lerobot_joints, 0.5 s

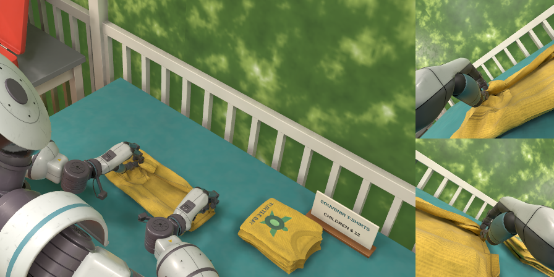R joints 62 48 -75 123 -37 -73 94, 681 -121 39, 71 0 -71, 71 -5 71, 0, tips 22 53 151, 31 70 154, 6 68 154. L joints 69 59 -84 127 -34 -69 97, 656 180 45, 68 1 -73, -73 5 -68, 0, tips 22 -53 150, 29 -71 154, 6 -67 152. Torso joints 444. Base. Camera -318 -859 1414, 60 45 -66, 65 -76 6
{"right_j1.pos": 62.3, "right_j2.pos": 48.0, "right_j3.pos": -75.3, "right_j4.pos": 122.8, "right_j5.pos": -36.8, "right_j6.pos": -73.2, "right_j7.pos": 93.9, "right_grip.pos": 0, "right_thumb_x.pos": 22.4, "right_thumb_y.pos": 52.6, "right_thumb_z.pos": 151.1, "right_index_x.pos": 30.8, "right_index_y.pos": 69.8, "right_index_z.pos": 154.2, "right_middle_x.pos": 6.0, "right_middle_y.pos": 67.8, "right_middle_z.pos": 153.6, "left_j1.pos": 69.1, "left_j2.pos": 58.8, "left_j3.pos": -83.6, "left_j4.pos": 127.5, "left_j5.pos": -34.5, "left_j6.pos": -68.9, "left_j7.pos": 96.8, "left_grip.pos": 0, "left_thumb_x.pos": 21.8, "left_thumb_y.pos": -53.1, "left_thumb_z.pos": 150.4, "left_index_x.pos": 29.4, "left_index_y.pos": -70.9, "left_index_z.pos": 154.4, "left_middle_x.pos": 6.0, "left_middle_y.pos": -66.8, "left_middle_z.pos": 152.4, "t1.pos": 444.3, "forward.pos": 0.0, "left.pos": 0.0, "turn_left.pos": 0.0}

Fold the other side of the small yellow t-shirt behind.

{"right_j1.pos": 61.8, "right_j2.pos": 48.5, "right_j3.pos": -75.0, "right_j4.pos": 124.8, "right_j5.pos": -34.3, "right_j6.pos": -74.2, "right_j7.pos": 92.4, "right_grip.pos": 0, "right_thumb_x.pos": 24.6, "right_thumb_y.pos": 71.7, "right_thumb_z.pos": 143.1, "right_index_x.pos": 29.4, "right_index_y.pos": 53.4, "right_index_z.pos": 147.3, "right_middle_x.pos": 6.3, "right_middle_y.pos": 62.3, "right_middle_z.pos": 151.0, "left_j1.pos": 69.7, "left_j2.pos": 59.2, "left_j3.pos": -84.3, "left_j4.pos": 128.2, "left_j5.pos": -33.2, "left_j6.pos": -69.2, "left_j7.pos": 96.7, "left_grip.pos": 0, "left_thumb_x.pos": 23.8, "left_thumb_y.pos": -69.7, "left_thumb_z.pos": 143.4, "left_index_x.pos": 28.9, "left_index_y.pos": -54.7, "left_index_z.pos": 148.1, "left_middle_x.pos": 6.5, "left_middle_y.pos": -63.4, "left_middle_z.pos": 150.9, "t1.pos": 444.7, "forward.pos": 0.0, "left.pos": 0.0, "turn_left.pos": 0.0}
